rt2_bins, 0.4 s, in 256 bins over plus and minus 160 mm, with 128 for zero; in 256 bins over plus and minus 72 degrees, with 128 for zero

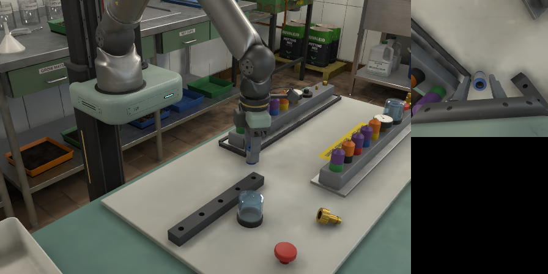R 590 -27 40, 0 0 -100, 79 -61 0, 42. Camera 1079 -722 542, -59 65 -48, 74 68 0

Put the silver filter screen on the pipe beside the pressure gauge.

0 128 128 128 127 129 128 207
